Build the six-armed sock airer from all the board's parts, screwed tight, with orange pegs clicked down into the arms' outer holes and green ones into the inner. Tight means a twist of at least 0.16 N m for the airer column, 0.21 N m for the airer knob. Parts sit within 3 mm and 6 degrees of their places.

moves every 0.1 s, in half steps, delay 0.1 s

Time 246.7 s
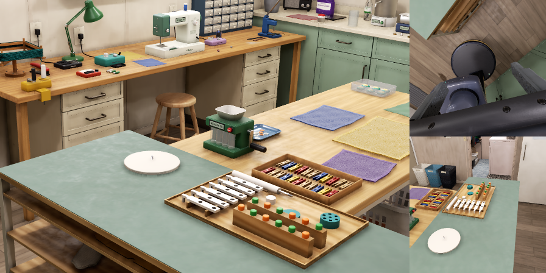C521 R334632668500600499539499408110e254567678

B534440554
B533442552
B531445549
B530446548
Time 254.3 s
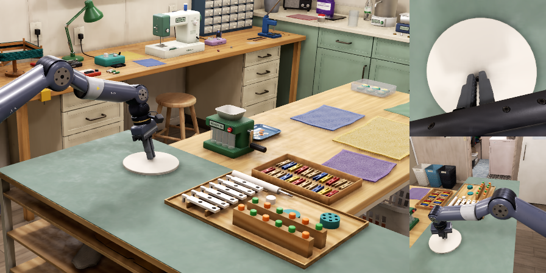C521 R461715757525597493467502406008e390625706

R471496414
R474494417
R473494418
R473492420
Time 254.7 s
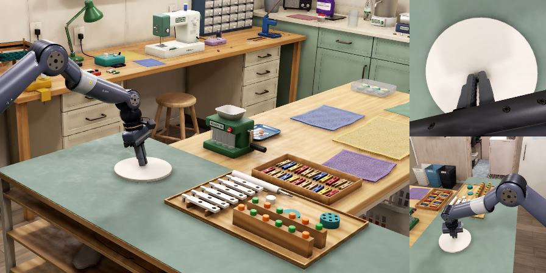C521 R456715743525597493466502406008e388613699

R475492423
R477490427
R478490435
R482490451
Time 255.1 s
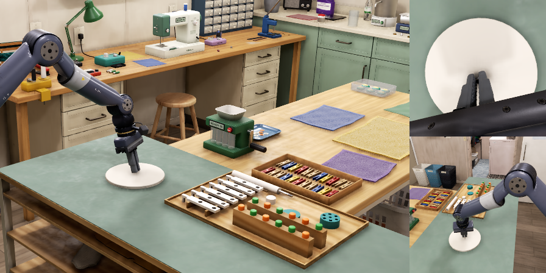C521 R451716729524597492466501406008e386604692

R488490466
R496490482
R498490492
hold
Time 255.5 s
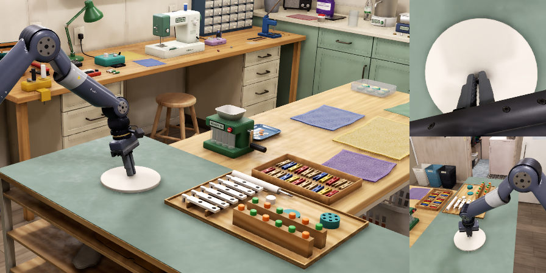C521 R449716723524597491466500406008e386601690

hold
R499498498500500500500
hold
hold
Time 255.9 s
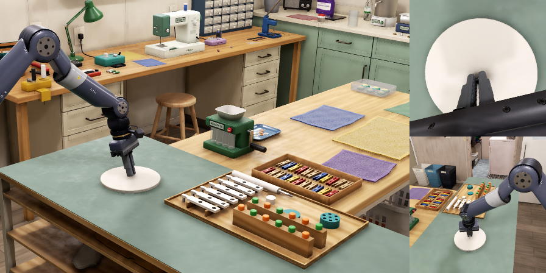C521 R449716723524597491466500406007e386601690

hold
R499498498500500500523
hold
hold
hold
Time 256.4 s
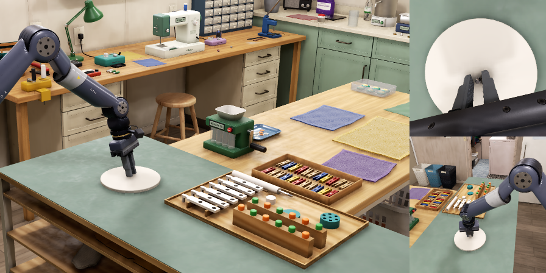C521 R449716722524597491466500406022e386601690

hold
hold
R499490498
R499470498
R501454502499494498500
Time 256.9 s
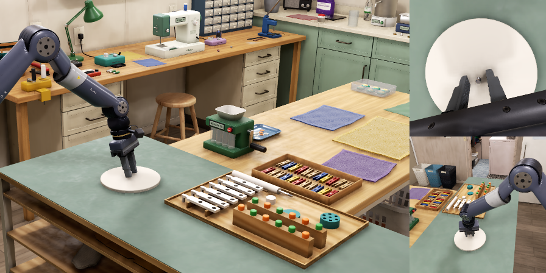C521 R449714723524597491466500406030e385600689

R501454513498476501500
R501466526495456503497
R503478540493434503500
R503486549492420502500
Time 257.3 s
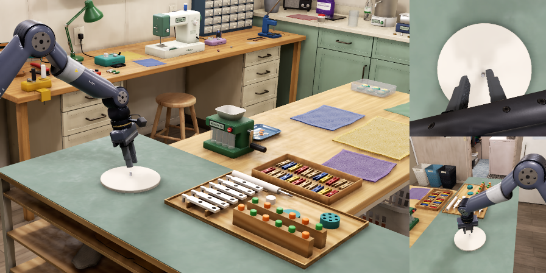C521 R449707726525597494482498402027e383597689

R506490555491414500500
R505492553491414500500
R505492553490412498500
R504492551491414495500
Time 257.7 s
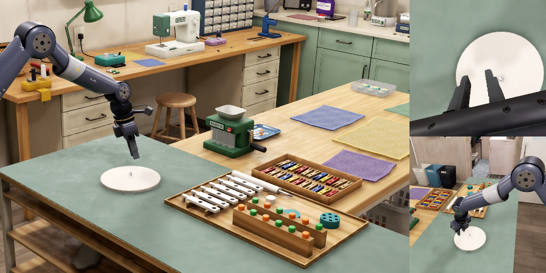C521 R450704739525597503550490414027e383600692

R505492553489412492500
R505494553490414489500
R505494553490416489500
R505492553490414487500
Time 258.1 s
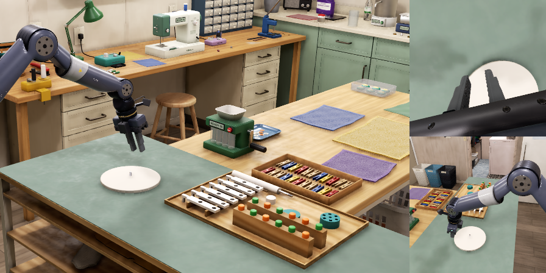C521 R452703749526596511587482455027e383602695

R505492553491414485500
R504492551491416485500
R504490551492418482500
R505492548491422480500
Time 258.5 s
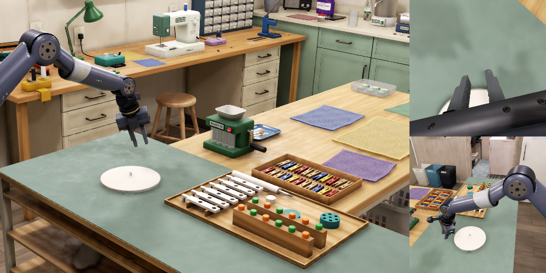C521 R453702761526595520594471517027e384606698

R504492542492432482500
R502496532493448486500
R500496520498466490500
R501496511499480494500
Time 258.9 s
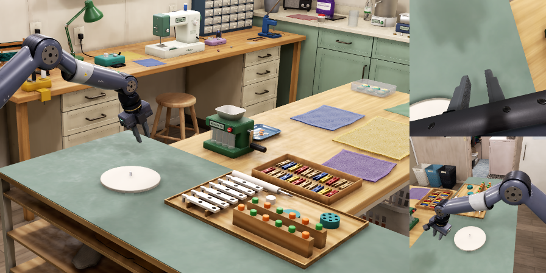C521 R454701770526593526570463562027e384610701

hold
R499498498499498498500
R499498498
hold
